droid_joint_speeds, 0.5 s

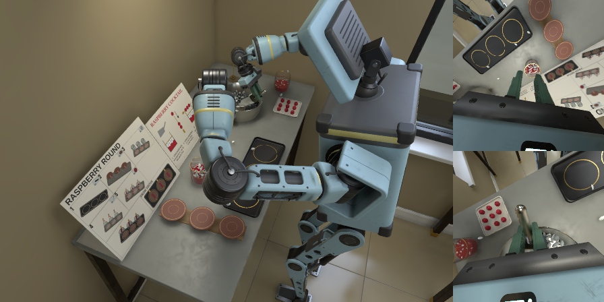R joints 103 40 -105 72 -65 103 -138, 452 -302 992, -55 5 -83, 17 98 -5, 15. L joints 117 39 -83 102 105 -103 20, 438 181 1187, 0 0 -100, 71 70 0, 25. Torso joints 498. Base. Camera 81 900 1970, 27 -62 -74, -91 -42 1

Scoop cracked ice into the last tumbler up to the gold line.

[-0.06, -0.09, 0.00, -0.21, -0.03, 0.00, -0.12, 1.00, 0.00, 0.00, 0.00, 0.00, 0.00, 0.00, 0.00, 0.77, 0.000, 0.000, 0.000, 0.000]
